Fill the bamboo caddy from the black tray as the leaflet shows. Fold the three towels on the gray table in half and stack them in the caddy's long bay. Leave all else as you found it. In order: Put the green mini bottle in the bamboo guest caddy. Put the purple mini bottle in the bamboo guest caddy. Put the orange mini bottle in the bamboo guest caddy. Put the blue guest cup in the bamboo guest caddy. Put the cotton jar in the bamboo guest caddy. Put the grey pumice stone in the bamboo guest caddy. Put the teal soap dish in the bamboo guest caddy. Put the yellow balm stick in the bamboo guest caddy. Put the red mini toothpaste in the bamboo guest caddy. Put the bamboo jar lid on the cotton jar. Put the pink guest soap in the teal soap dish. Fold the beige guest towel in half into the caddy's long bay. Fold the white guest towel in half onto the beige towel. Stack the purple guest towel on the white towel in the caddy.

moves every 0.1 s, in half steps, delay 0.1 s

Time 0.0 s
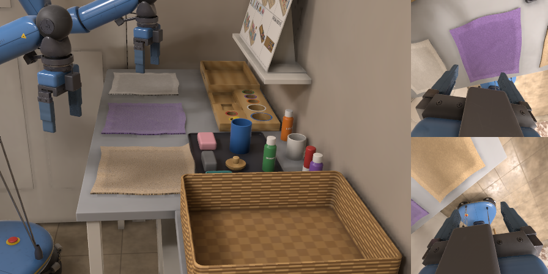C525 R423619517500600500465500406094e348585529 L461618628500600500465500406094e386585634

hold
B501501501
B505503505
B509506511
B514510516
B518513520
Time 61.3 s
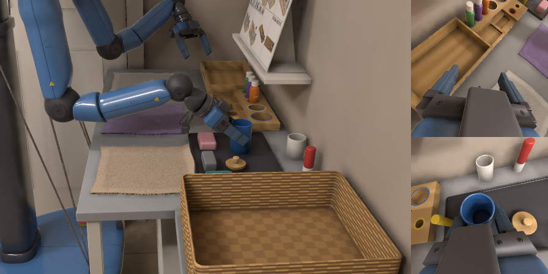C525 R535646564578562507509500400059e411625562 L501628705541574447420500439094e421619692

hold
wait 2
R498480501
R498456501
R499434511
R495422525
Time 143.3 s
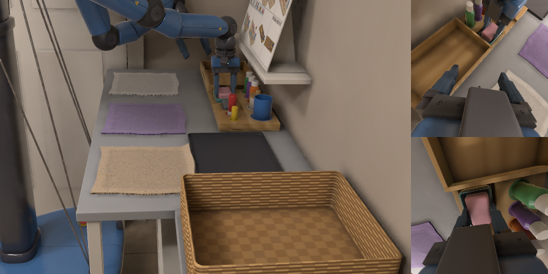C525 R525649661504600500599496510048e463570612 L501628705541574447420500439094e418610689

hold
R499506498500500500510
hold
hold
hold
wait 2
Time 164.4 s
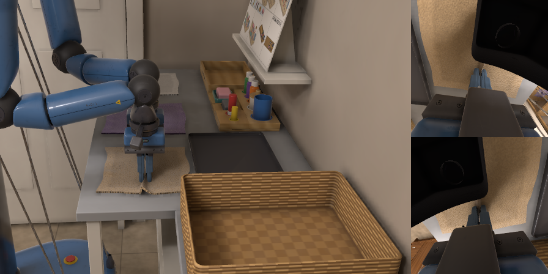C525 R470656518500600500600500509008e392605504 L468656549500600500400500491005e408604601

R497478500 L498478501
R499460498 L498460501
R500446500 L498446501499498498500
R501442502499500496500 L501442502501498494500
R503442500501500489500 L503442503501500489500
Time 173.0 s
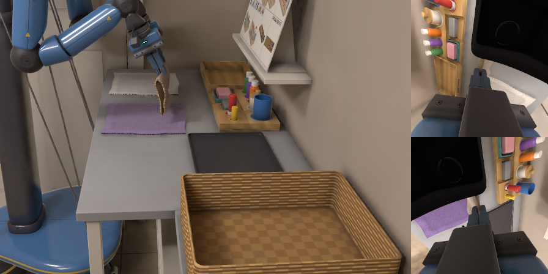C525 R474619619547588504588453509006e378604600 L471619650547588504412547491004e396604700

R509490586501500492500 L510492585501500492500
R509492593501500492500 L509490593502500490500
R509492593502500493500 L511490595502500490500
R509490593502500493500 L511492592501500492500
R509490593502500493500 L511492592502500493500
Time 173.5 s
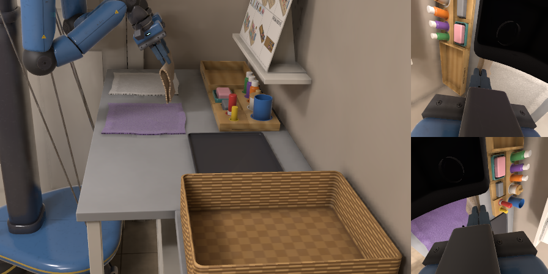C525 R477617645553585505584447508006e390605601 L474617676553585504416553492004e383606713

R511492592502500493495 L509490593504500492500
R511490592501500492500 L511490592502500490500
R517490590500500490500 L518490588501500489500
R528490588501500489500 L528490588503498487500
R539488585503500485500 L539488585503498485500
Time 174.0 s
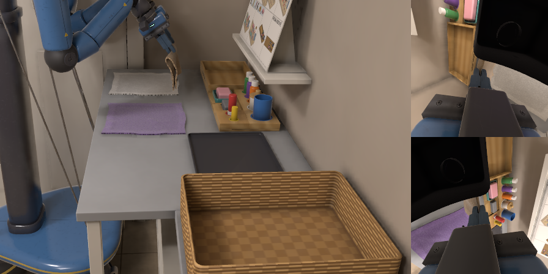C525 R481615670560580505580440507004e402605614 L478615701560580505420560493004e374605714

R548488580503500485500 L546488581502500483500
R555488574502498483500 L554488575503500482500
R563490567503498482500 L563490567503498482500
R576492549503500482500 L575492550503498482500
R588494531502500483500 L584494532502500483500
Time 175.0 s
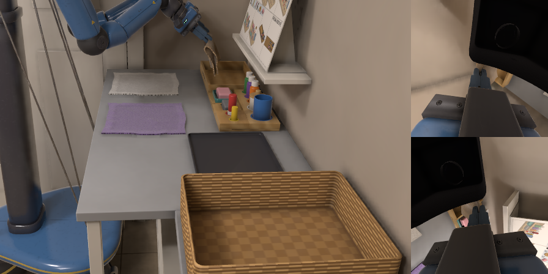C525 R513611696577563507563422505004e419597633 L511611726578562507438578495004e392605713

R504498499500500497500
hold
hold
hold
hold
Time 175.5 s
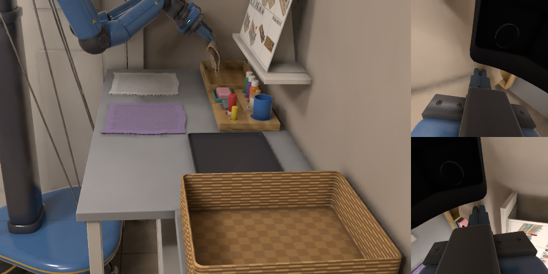C525 R514611696578562507562421505004e419597633 L512611727578562507438579495004e393605713

hold
hold
hold
hold
hold
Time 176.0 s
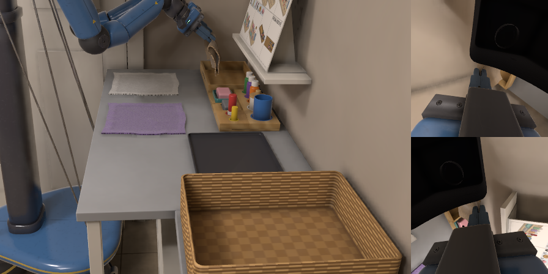C525 R514611696578562507562422505004e419597633 L512611726578562507438579495004e393605713

hold
hold
hold
hold
R513502503500500497500 L511502504500500497500
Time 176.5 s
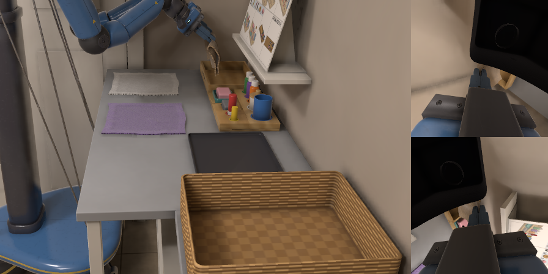C525 R514611696578562507562422505004e419597633 L512611726578562507438579495004e393605713

R525506508501500494500 L526506510499500496500
R540508514501498494500 L540508514501500494500
R551512515501498494500 L548512517501500494500
R555514517501500494500 L554514518501500494500
R554514515501500494500 L555514517501500494500
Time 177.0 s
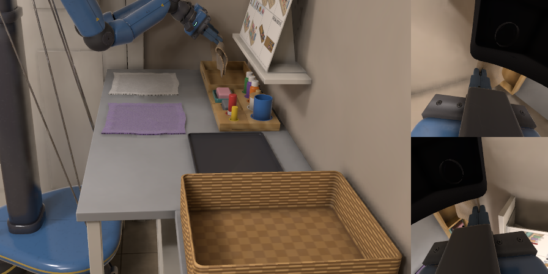C525 R524614699581559507559419506004e425594637 L522614730581559507441581495004e400604714

R554514510 L554514512
R555516507500500497500 L553514508
R553518505 L553516505
R552518504 L552520504
R544520503 L541522503
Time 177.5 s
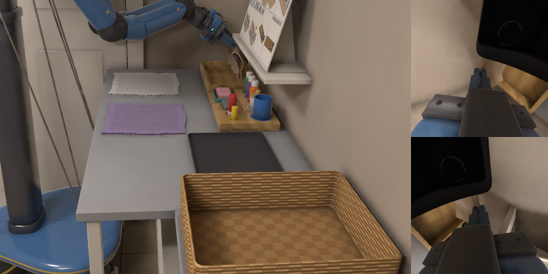C525 R540618702582557507557418505004e435587643 L537618733582557507443582495004e413601716

R533522502 L530520501
R520518502 L520516502
R511512501 L511512501
R504506499 L504506502
R500502500 L500502500
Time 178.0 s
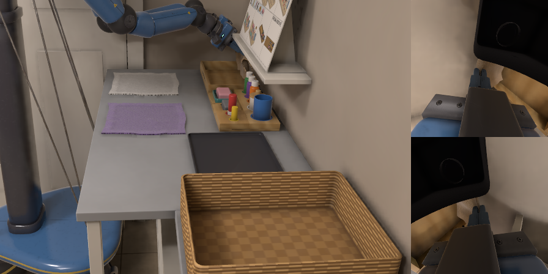C525 R547623702582557507557418505004e439583645 L544624733581558507443582495004e417600717

R496508498 L497508500
R492518499 L492518499
R486522499500500503500 L483522498500500503500
R480522498499500508500 L479522499499500508500
R477520498500500510500 L477522498499500508500
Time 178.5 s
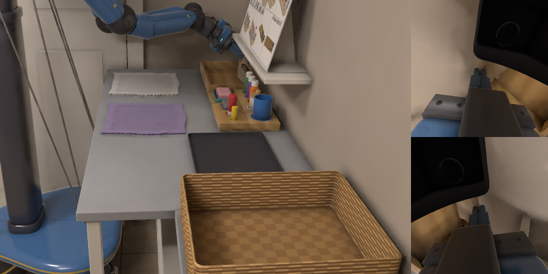C525 R544628702581559507558419505004e438584644 L541628733580559507441581495004e415600717

R475520498499500508500 L477520498499500508500
R476522496498500510500 L477520498500500510500
R477522498499500511500 L477520498499500511500
R479522499499500511500 L477522498499500511500
R477522498499500511500 L477522498499500511500
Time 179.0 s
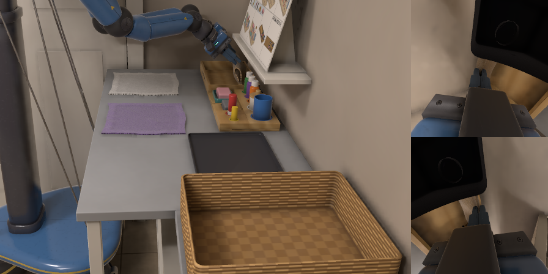C525 R539633702575566507565425506004e436586643 L536633732575566506435575494004e413601716

R477522498499500511500 L477522498499500511500
R476522496499500514500 L476524499499500514500
R475524498498500517500 L476524499498500517500
R477524498498500517500 L477524498498500517500
R477524498498500517500 L477524498498500517500
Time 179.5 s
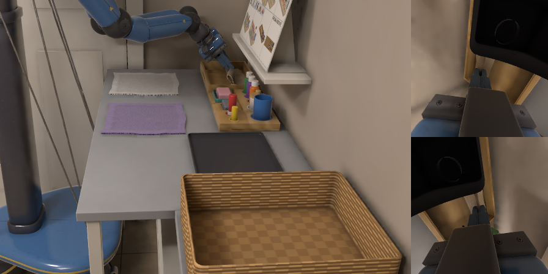C525 R532640701565575506575434507004e436586643 L529640732565575505425566493004e412602716

R479522497499500514500 L477522498500500516500
R486512499499500508500 L486512499
R494504499 L494502499500500503500
hold
hold
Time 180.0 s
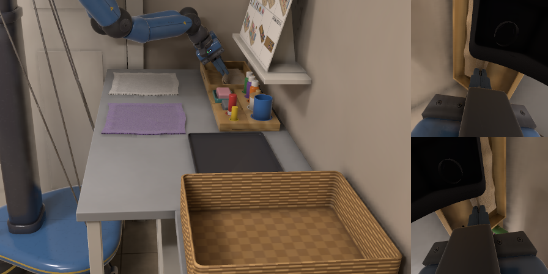C525 R528644701559580505580441508004e436586643 L525644731559581505420559493004e412602716

hold
R496502498499500506500 L497502500499500506500
R490504498499500511500 L492506499500500510500
R486508499499500514500 L486508499499498514500
R482510497498500517500 L483512498500498518500
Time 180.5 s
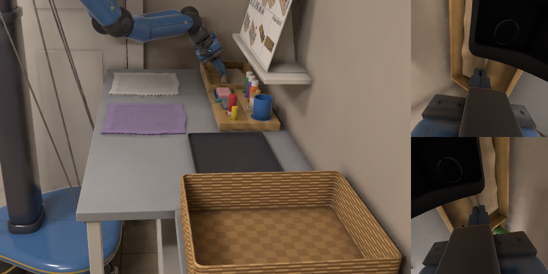C525 R526645700554584505584446508004e437585643 L523645731554584505416554492004e413601716

R480510498498500520500 L482512500498500520500
R482510500498500520500 L480512498498500520500
R483512498498502520500 L482512500498500520500
R485514497498502523500 L484512500499500521500
R486512499499500521500 L487512500499500521500
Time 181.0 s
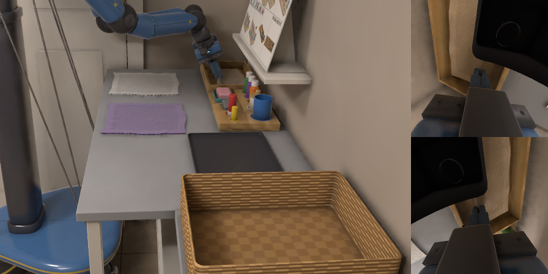C525 R521648700537593503592463508004e441582646 L518649731537593503408537491004e418599717

R487512497498500520500 L489512499498500520500
R490510498498500517500 L490512498498500517500
R492506499499500514500 L493508501499500514500
R493506498499500511500 L494504499499500511500
R497504500 L494504499
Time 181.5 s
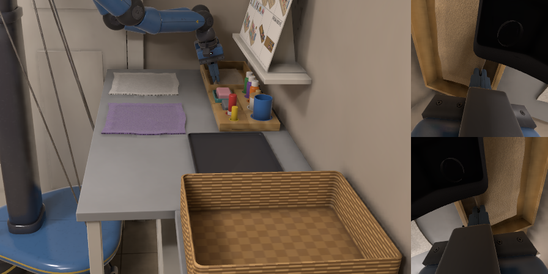C525 R519651700524597502597476508004e446576648 L516651731523597502403523491004e423597718

R497502500498500504500 L497502500500500503500
hold
hold
hold
R502500499502500499512 L501500502501500502512
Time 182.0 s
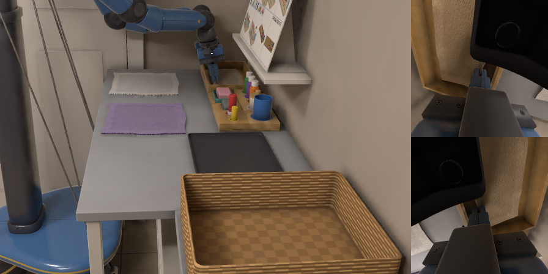C525 R519651700522598502597478509004e447575649 L516651731523597502403523491004e424597718

L501498502
R502500499
hold
L500500500
hold
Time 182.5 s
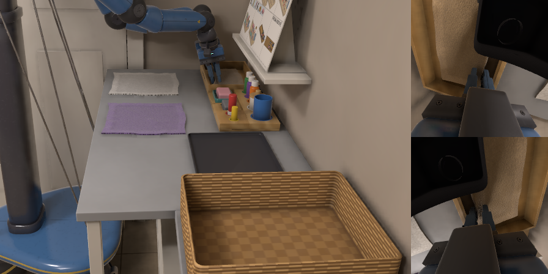C525 R519651700523597502597477508016e446576648 L516651731522598502403522491016e424596718

R501494502 L502494499
R503488500 L503488500
R503484500 L503484500
R502484499500500500504 L503482500500500500504
R502470499 L503470500
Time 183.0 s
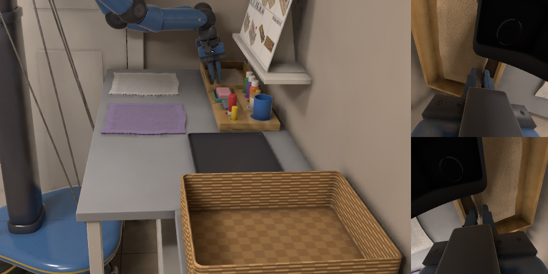C525 R520648700523597502597477508016e446576648 L517648731522598502403522491016e425596718

R500456500500500500514 L500456500500500500514
R492444499 L493442498500500497500
R485440497500500497500 L486440499499500496500
R489460499 L489462499
R494488499 L494488499
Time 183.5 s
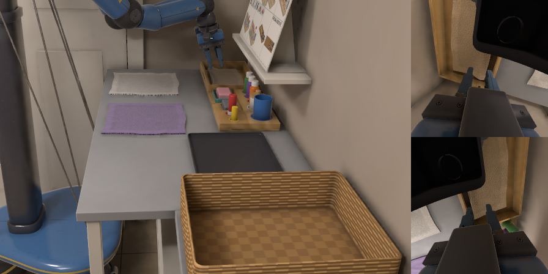C525 R518635699524597503597476508030e443580646 L515635731524597502403524491030e424597718

L500500500
hold
hold
hold
hold
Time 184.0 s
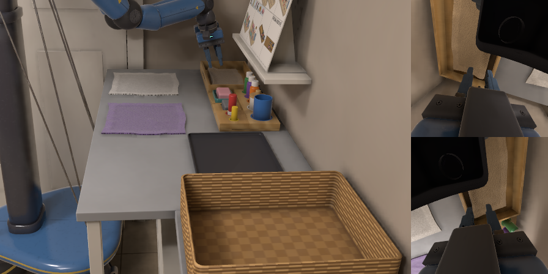C525 R518635700524597503597476508030e443580646 L515636731524597502403524491030e424597718

hold
R482498497500500500503 L481498495502500499503
R460498492500500500507 L460498492502500499507
R433498488 L435498487
R415496485499498498508 L415496482500500500511
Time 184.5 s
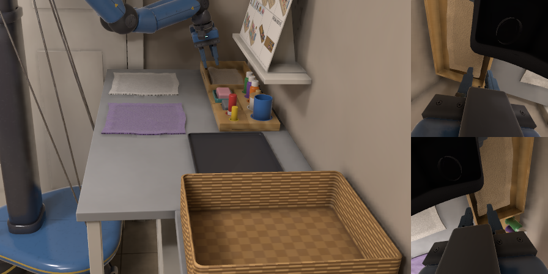C525 R510635698524597503597476508037e437586643 L507635729524597503403524491037e416600716

R408498480 L408496480
R409500481 L409498481500500500503
R411504483 L411504483
R411510483498500501504 L411510483
R411512483 L411512483
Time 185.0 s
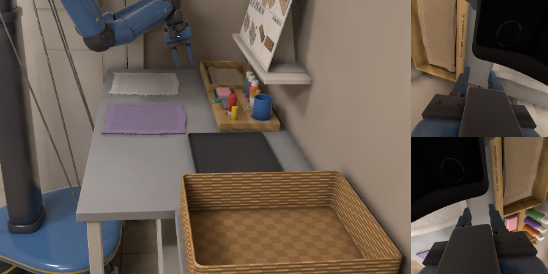C525 R484636693525597502596475509046e419598633 L482636724525597503404525491044e392605713

R411512483 L411510483500500500504
R409512481 L411510483
R411512483501500502503 L414512483
R423510485 L423510485
R440508490 L439508488
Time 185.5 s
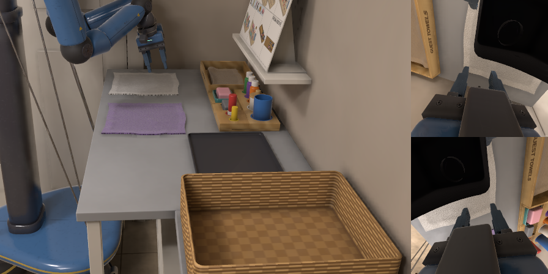C525 R461639688525597503596475509049e405603621 L458639719525597503404525491048e367604710

R457506492 L457508492
R472504494 L472506494
R486504496 L485502497
hold
R500500500
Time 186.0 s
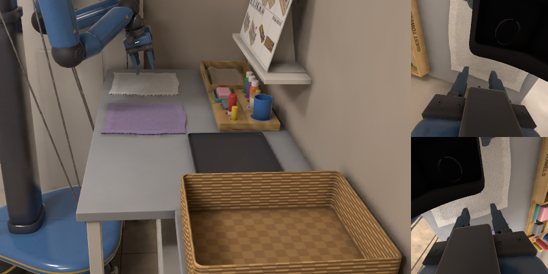C525 R454640687524597503597476509049e402604618 L451640718525597503404525491048e359602710

hold
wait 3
R500500503
hold
hold
hold
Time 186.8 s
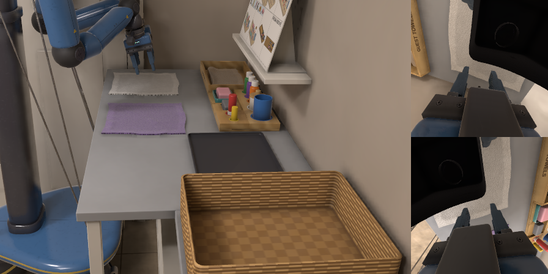C525 R454640687524597502597476509049e402604618 L451640718525597503403525491048e359602710

R499504498498500504500 L500504500499502506500
R497510500499500508500 L500510500498502510500
R497516500499502514500 L497518500499500514500
R497522500498502517500 L497522500498500517500
R497526500500500518500 L497526500498500520500
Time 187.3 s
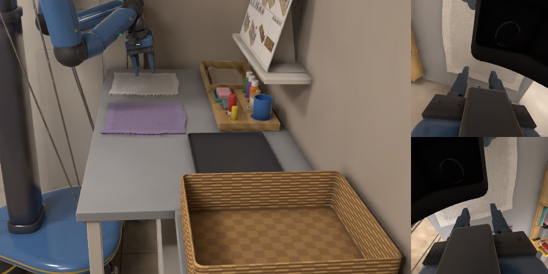C525 R453643687515599501599485509049e404604620 L450643718515599501401515492048e364603710

R497528500498500520500 L497528500498500520500
R499528498497500515500 L497528500498500517500
R497528500499500511500 L497528500499500511500
R497524500499500508500 L497524500499500508500
R497518500499500506500 L499518498499500506500
